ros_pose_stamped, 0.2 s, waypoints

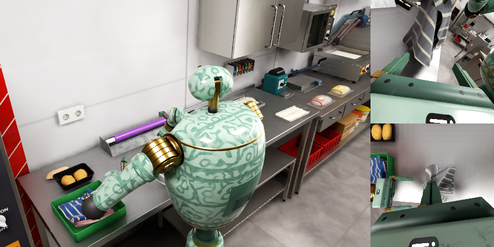R 396 -52 253, 44 12 -89, 25 -97 0, 2. L 356 59 137, 1 -96 -28, -96 -9 27, 110. Base. Camera -669 768 1105, 64 -59 -48, -67 -75 3
right_pose: {position: {x: 0.3960, y: -0.0522, z: 0.2527}, orientation: {x: -0.965, y: -0.121, z: -0.230, w: 0.031}}
right_gripper: {position: 0.0021}
left_pose: {position: {x: 0.3563, y: 0.0591, z: 0.1372}, orientation: {x: 0.644, y: -0.474, z: 0.362, w: 0.479}}
left_gripper: {position: 0.1097}
base: {forward: 0.0000, left: 0.0000, turn_left: 0.000}

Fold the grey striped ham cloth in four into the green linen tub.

right_pose: {position: {x: 0.3931, y: -0.0524, z: 0.2524}, orientation: {x: -0.964, y: -0.147, z: -0.220, w: 0.033}}
right_gripper: {position: 0.0000}
left_pose: {position: {x: 0.3561, y: 0.0593, z: 0.1369}, orientation: {x: 0.640, y: -0.480, z: 0.358, w: 0.482}}
